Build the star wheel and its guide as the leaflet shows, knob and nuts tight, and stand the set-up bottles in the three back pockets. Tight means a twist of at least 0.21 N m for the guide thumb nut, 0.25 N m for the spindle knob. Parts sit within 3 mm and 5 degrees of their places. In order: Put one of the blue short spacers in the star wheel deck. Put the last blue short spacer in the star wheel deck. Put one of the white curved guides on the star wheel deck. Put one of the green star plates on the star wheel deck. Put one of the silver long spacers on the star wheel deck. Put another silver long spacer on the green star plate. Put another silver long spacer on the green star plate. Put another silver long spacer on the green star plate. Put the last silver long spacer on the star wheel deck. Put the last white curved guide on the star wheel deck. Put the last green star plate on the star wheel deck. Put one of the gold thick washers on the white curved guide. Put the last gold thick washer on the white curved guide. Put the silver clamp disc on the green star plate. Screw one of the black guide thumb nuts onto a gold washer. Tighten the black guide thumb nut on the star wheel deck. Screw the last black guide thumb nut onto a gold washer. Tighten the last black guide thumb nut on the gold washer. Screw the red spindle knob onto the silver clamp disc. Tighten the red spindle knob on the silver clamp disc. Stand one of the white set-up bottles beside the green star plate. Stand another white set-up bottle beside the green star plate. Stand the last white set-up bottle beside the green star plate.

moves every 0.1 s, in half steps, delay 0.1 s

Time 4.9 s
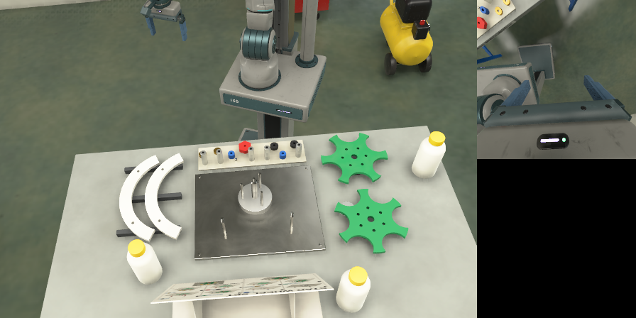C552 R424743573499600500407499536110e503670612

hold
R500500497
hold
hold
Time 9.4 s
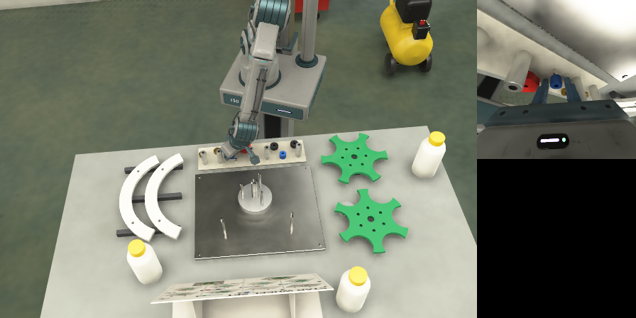C552 R473817496473592530425500434023e511688519

hold
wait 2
R500474500
R500444500
R500424500
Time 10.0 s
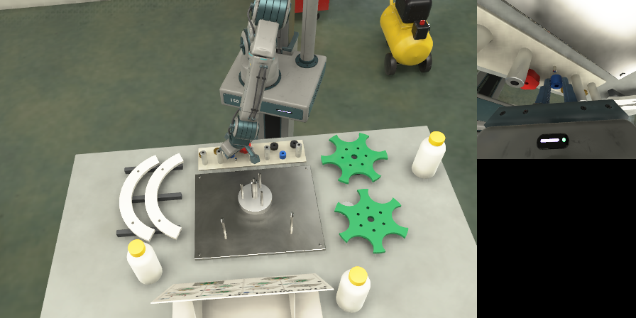C552 R473813496473592530425500434023e511686520

R499418496500498500500
R497428466501490501500
R495442434501480501500
R495456411501472501500e508508486
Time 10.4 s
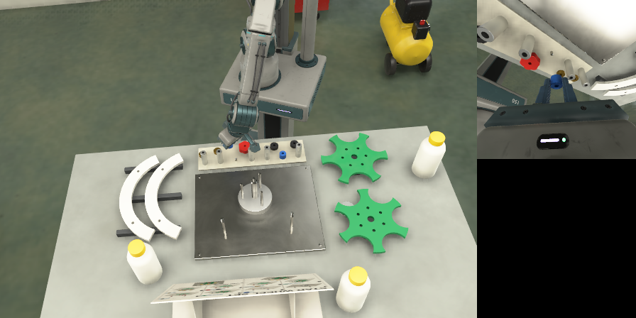C552 R473797492471592528428499430023e510679532

R492464403500470500500
R494470400500468500500
R494472397499466501500
R493474395499466501500
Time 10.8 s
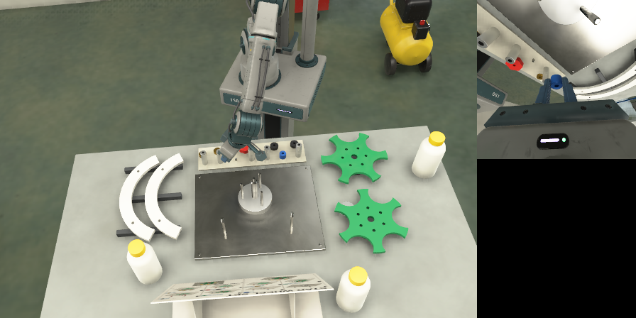C552 R472789471466591522446500416023e510682527

R493476398500468500500
R493478395499468499500
R494478394497466500500
R494478397499466501500
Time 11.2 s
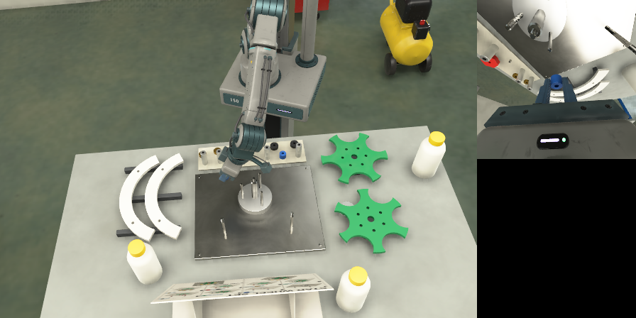C552 R471784448461591513468500405023e509688518

R494480397499466501500
R494480397499468499500
R494482400499468499500e489552453
R496488418499474501500
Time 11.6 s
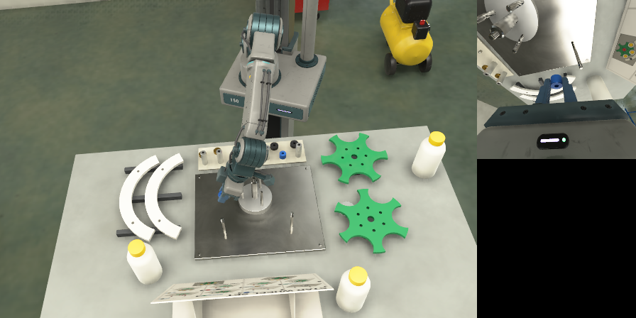C552 R470779424459591502495500400023e505700506

R498494439499480501500
R498498465499488501500
R497502483
R500504494499498499500
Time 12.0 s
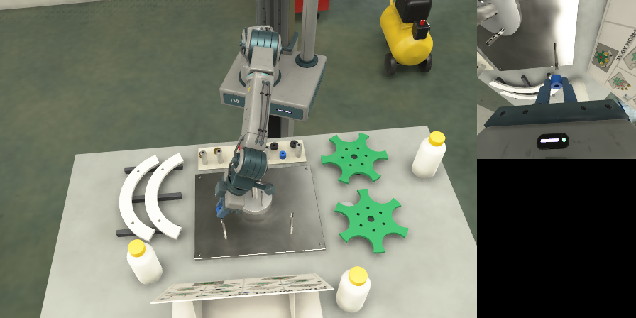C552 R469778415458591498504499400023e504705502

hold
hold
hold
hold
R500518500
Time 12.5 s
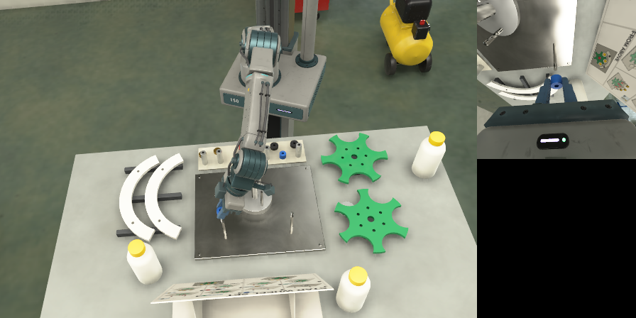C552 R469779415459591497505499400023e504706502

R499536501
R499538501
R500528500
R500534500
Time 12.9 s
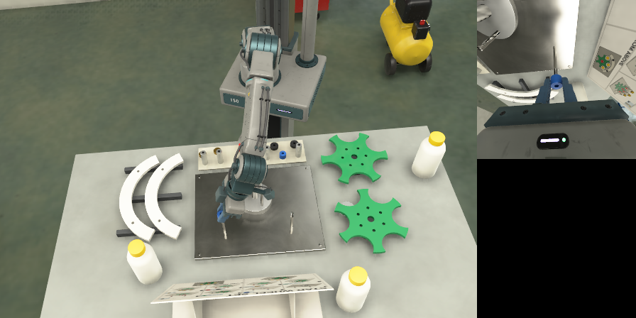C552 R469785415459591497505499400023e504708501

R500550500
R500568500
R500578500
R500584500
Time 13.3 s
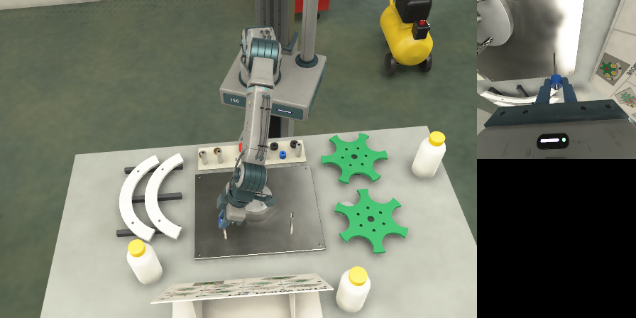C552 R469795415459591497505499400023e504711499

R500582500
R500566500
R500546500
R500526500
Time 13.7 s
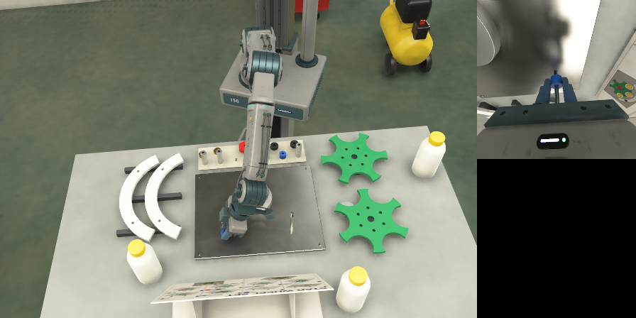C552 R469813415459591497505499400023e504719494

R500516500
hold
hold
R500500500500500500514
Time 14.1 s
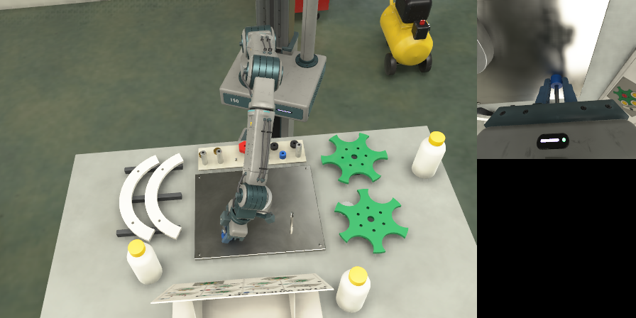C552 R469815415459591497505499400023e504720494

R500500500500500500511
hold
hold
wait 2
R499470501
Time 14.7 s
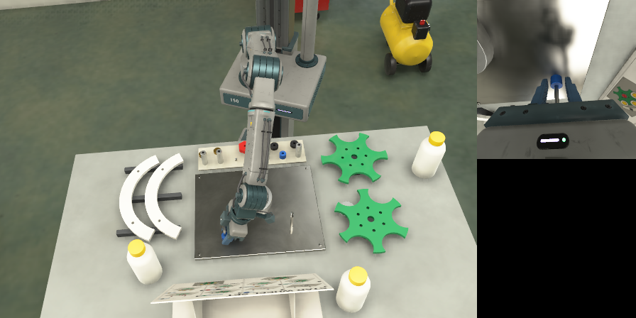C552 R469816415459591497505499400034e504720494

R500438500
R500408500
R500396500
R497390500
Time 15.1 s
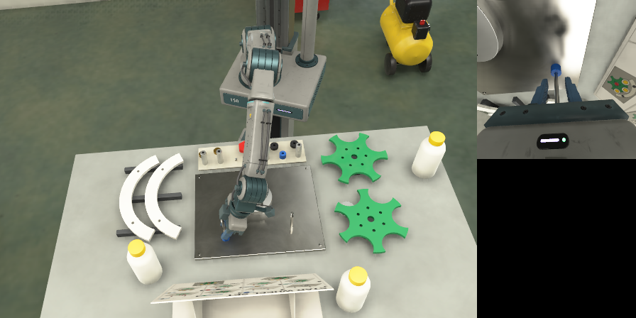C552 R469801415459591497505499400034e504712498

R500398506501500501504
R516422527501502501500
R535450553501504499500e529440545
R551474577500506500500e539432557
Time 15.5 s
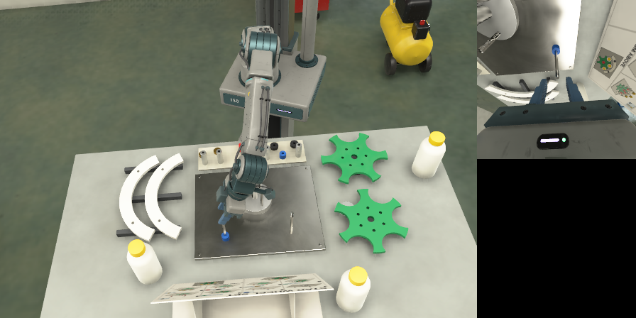C552 R471782419459591498504499400038e506701505

R558490590500508500500
R561502595500508500500
R559506597501506499500
R561510595503506500500
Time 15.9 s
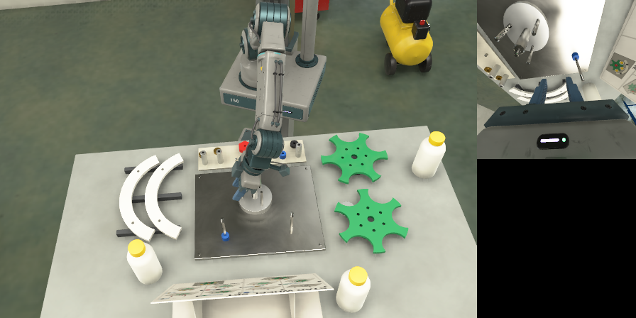C552 R482780435459591499500499400038e512690516

R559512594501508501500
R559516594500508500500
R559516594501508499500
R559520594501508499500
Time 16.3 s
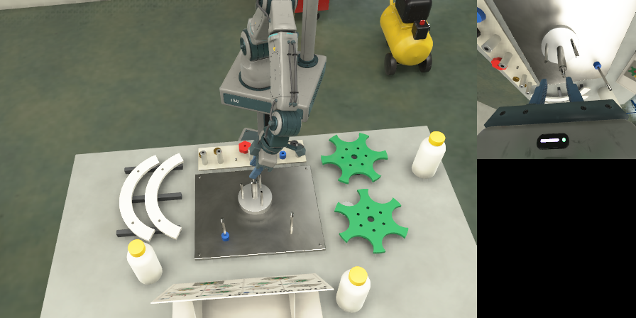C552 R496783458459591501494499400038e518679532

R559524591501508499500e523478545
R559530591501508501500
R556538588501508501500
R552550584501506499500
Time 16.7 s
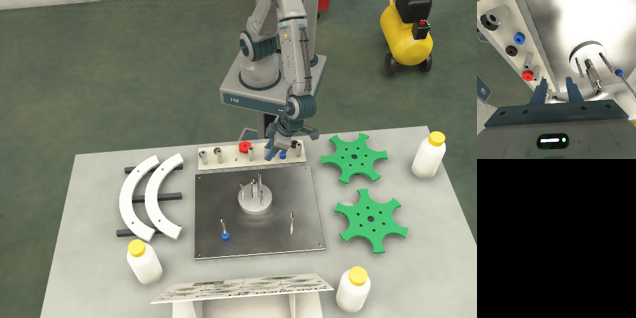C552 R509789478459591504489499401038e522676540

R546562576501506499500
R536570557
R525570535
R512552517501502499500
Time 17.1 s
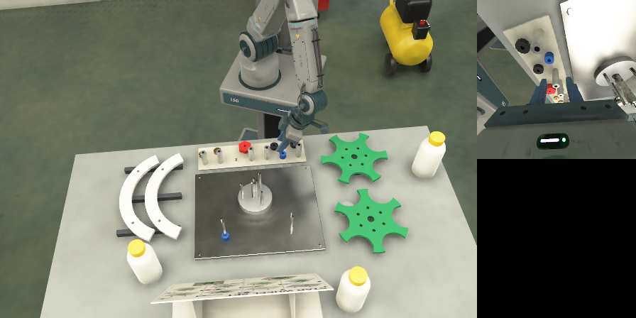C552 R518803492459591505485499401038e529679538

R503530508
R500512503
R500504500
hold
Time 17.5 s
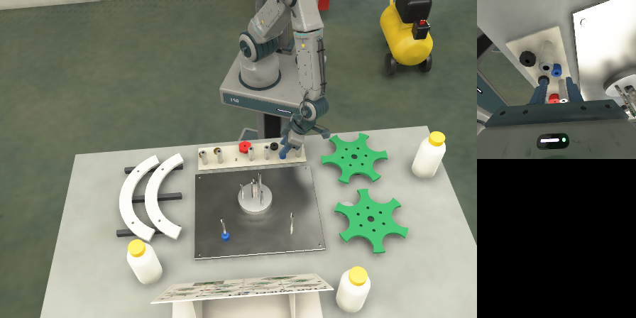C552 R519809494460591506484500401038e531680536

hold
hold
R501516499
R500532497
R500534497
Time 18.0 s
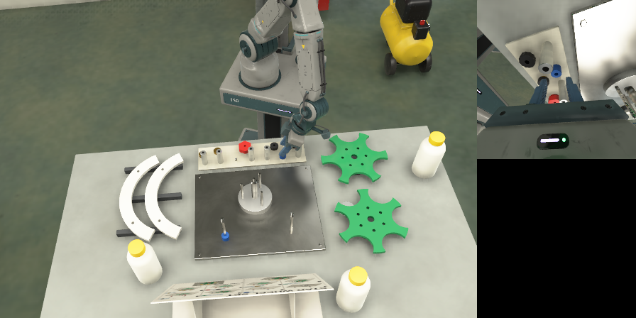C552 R519810494460591506484500401038e531681535

R500526500
R500516500
R500512500
hold
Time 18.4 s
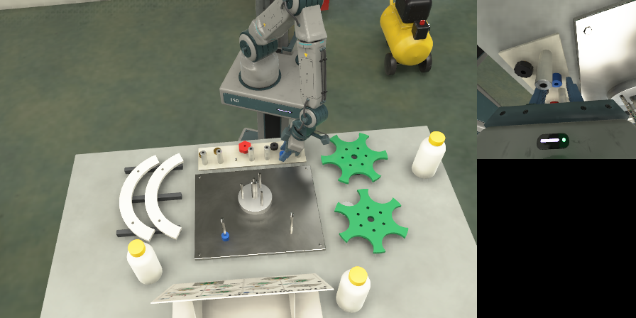C552 R519816493460591506485500401038e534685530

hold
R499500501500500500462
hold
R500500500
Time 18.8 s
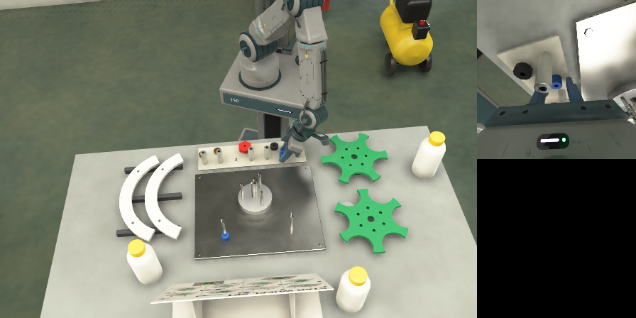C552 R519817493460591506484500401032e534685530

hold
hold
hold
R500470500
R500440497
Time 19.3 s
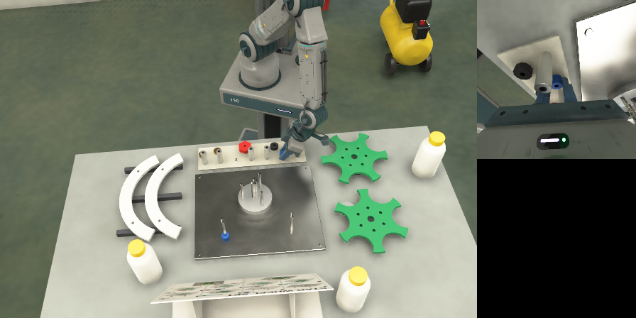C552 R519815493460591506485500401022e533684532

R500422486497498500500
R498420467500496500500
R501430439501496501500e482488513
R500444414501494501500e496506490
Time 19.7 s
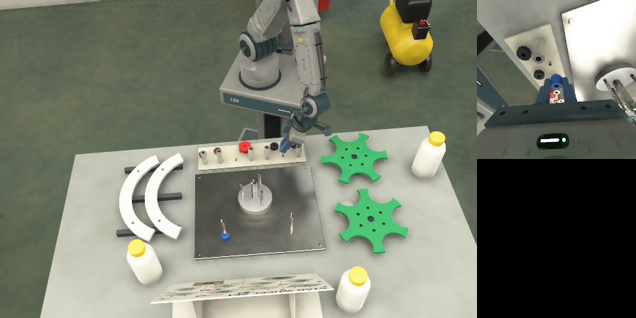C552 R519800488460592505486499401022e527678538

R501456401500492500500
R500460397500492500500
R501464395499492501500
R503468394499492501500
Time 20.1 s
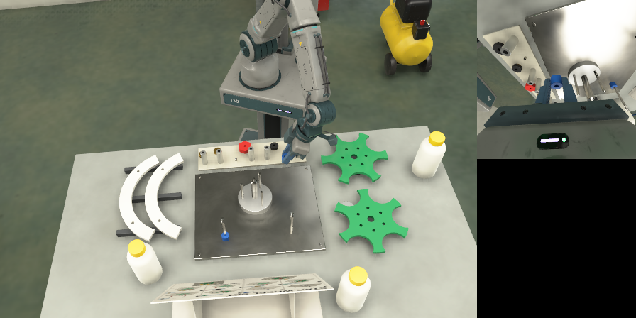C552 R519790467459591503492500400022e526681534

R501470395500492500500
R500472394499492499500
R500472394497492500500
R501472395499492501500
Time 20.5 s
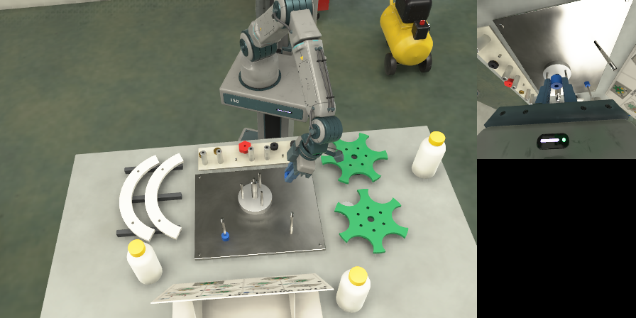C552 R520783442459591501498500400022e527691519

R501474395500492500500
R501478398499492499500
R499484418497492500500
R501492445
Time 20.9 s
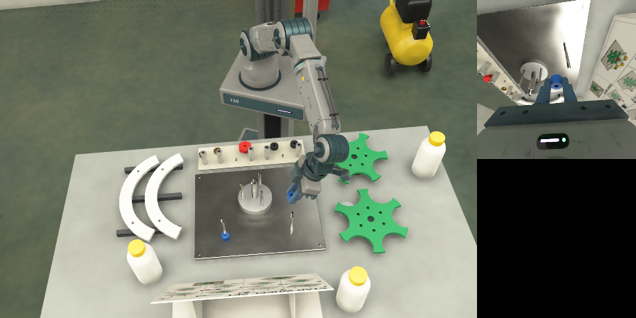C552 R520778423459591499503500400022e526702509

R501500470
R501508487
hold
R500502500
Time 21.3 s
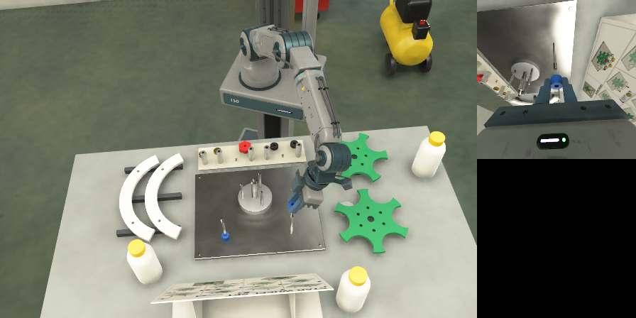C552 R520779417459591497504499400022e526709503

hold
hold
hold
R500518503
R500536503
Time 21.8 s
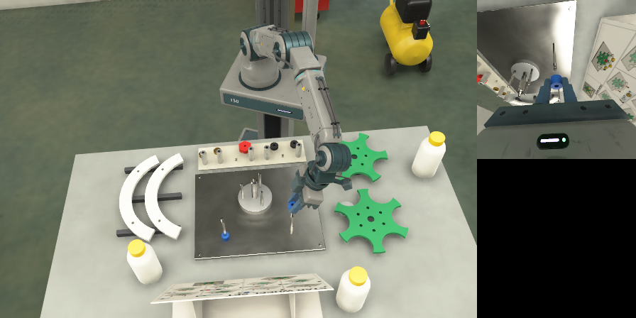C552 R520779417459591497504499400022e526709503

R500538500
R501528499
R500534500
R499552501
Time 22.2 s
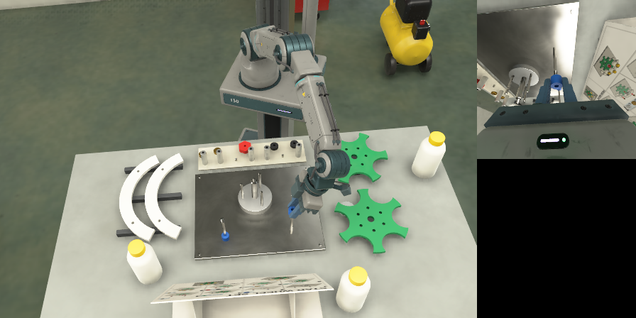C552 R520787417459591497504499400022e526711502

R499574499e511524489
R500578500e514530486
R500584500500498500500
R499582499
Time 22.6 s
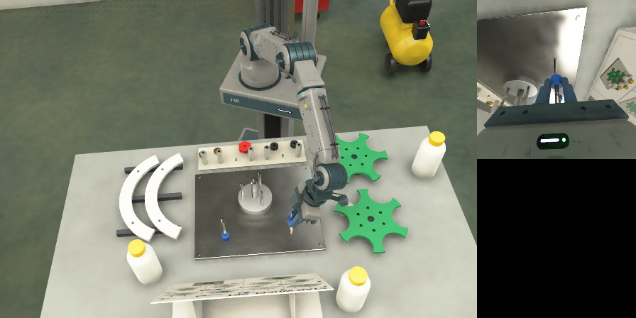C552 R520804417459591498505499400022e529717499

R500564500
R500546500
R500528500
R499516499
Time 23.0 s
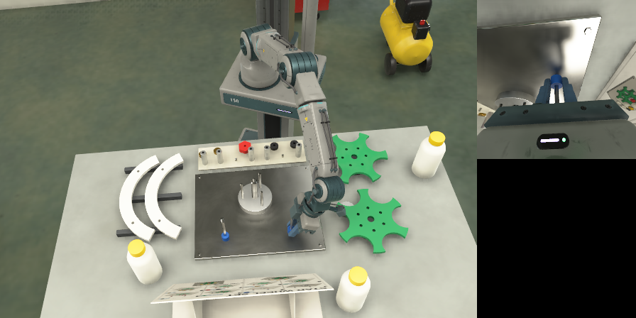C552 R520815417459591497505499400022e529723497

R500506500
hold
hold
R500500500500500500515
R500500500500500500511
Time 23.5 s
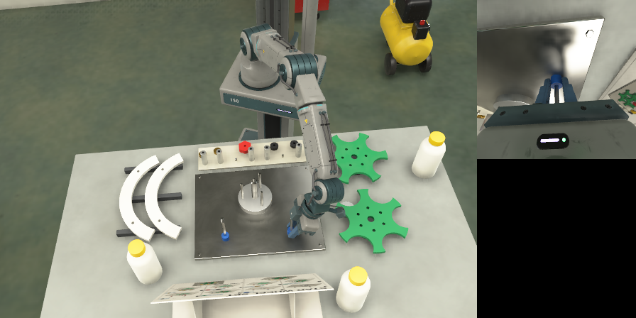C552 R520816417459591497505499400022e529723496

hold
hold
hold
hold
R500472500
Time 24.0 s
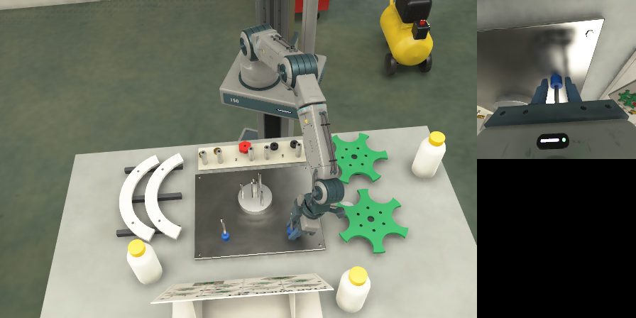C552 R520816417459591497505499400033e529723496

R500440500
R499410501
R496398501500502500500
R493392502500504500500
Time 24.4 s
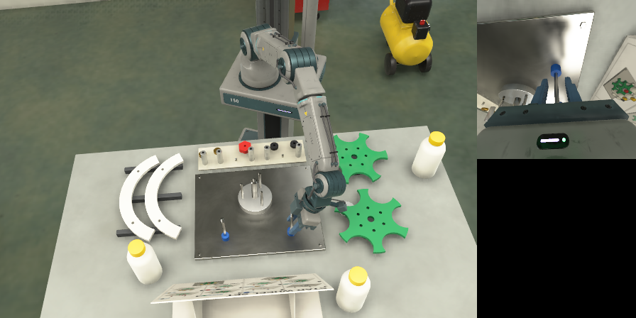C552 R520802417459591497505499400033e528715500

R487394504500506497523
R472410512500512497500
R452432518501518496500
R432472524501526493500
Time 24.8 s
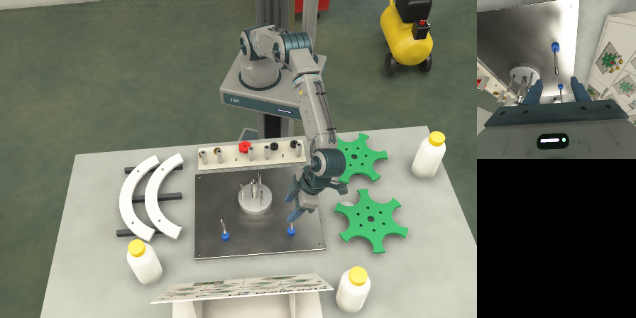C552 R517783418460592499500499400056e525708503

R418506529498532490500
R410524535498536490500
R409524534498536490500e459484505
R409524534497536492500
